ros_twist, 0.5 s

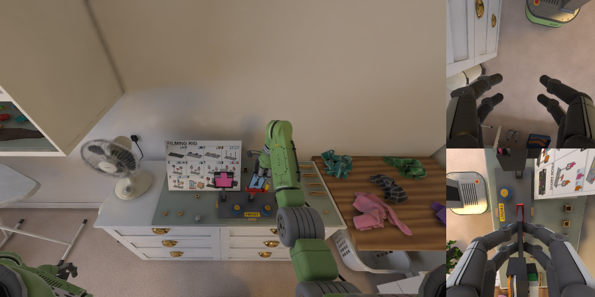R 592 -170 263, 1 11 -99, 100 -1 1, 2, tips 18 -9 146, 18 9 146, -18 9 146, -18 -9 146. L 196 549 138, 0 0 -100, -99 -16 0, 59, tips 18 38 146, 18 -37 147, -18 -37 147, -18 37 147. Base. Camera 115 1 890, 72 0 -70, 0 -100 0

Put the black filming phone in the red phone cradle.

right_twist: {linear: {x: 0.000, y: 0.000, z: 0.000}, angular: {x: 0.00, y: 0.00, z: 0.00}}
right_gripper: {position: 0.013}
right_thumb: {thumb_x: 0.000, thumb_y: -0.058, thumb_z: 0.023}
right_index: {index_x: -0.002, index_y: 0.074, index_z: 0.035}
right_middle: {middle_x: 0.000, middle_y: 0.077, middle_z: 0.037}
right_ring: {ring_x: 0.000, ring_y: -0.076, ring_z: 0.037}
left_twist: {linear: {x: 0.000, y: 0.000, z: 0.000}, angular: {x: 0.00, y: 0.00, z: 0.00}}
left_gripper: {position: 0.058}
left_thumb: {thumb_x: 0.000, thumb_y: 0.000, thumb_z: 0.000}
left_index: {index_x: 0.000, index_y: 0.000, index_z: 0.000}
left_middle: {middle_x: 0.000, middle_y: 0.000, middle_z: 0.000}
left_ring: {ring_x: 0.000, ring_y: 0.000, ring_z: 0.000}
cmd_vel: {linear: {x: 0.000, y: 0.000}, angular: {z: 0.000}}
